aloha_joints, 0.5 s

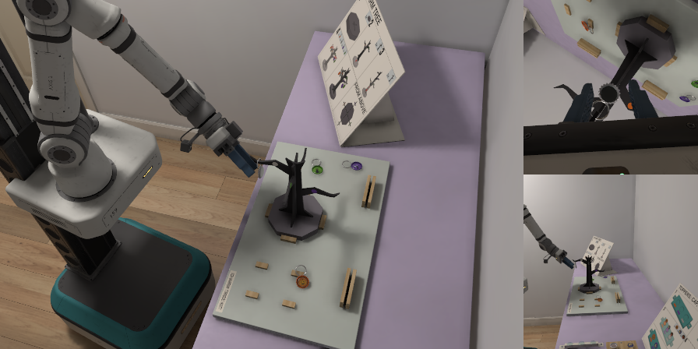R joints -33 9 141 -111 37 98, 506 139 966, 80 -15 -59, -29 75 -59, 46. Torso joints 442. Base. Camera 947 -516 1915, -33 53 -78, 88 47 -6
[-0.573, 0.165, 2.458, -1.943, 0.643, 1.713, 0.41, 0.442, 0.000, 0.000, 0.000]

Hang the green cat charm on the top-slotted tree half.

[-0.737, 0.131, 2.389, -1.550, 0.759, 1.657, 0.41, 0.442, 0.000, 0.000, 0.000]
